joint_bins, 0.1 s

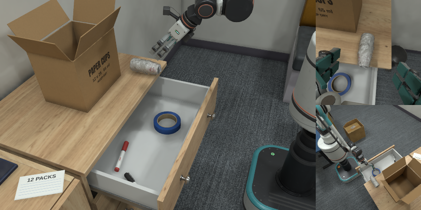R joints 73 39 155 -14 52 27, 190 -665 981, 1 -64 -77, -100 6 -6, 120. Torso joints 191. Camera 1092 -269 1538, -69 -32 -65, -39 92 -4

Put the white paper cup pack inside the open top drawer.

127 131 131 124 124 125 255 128
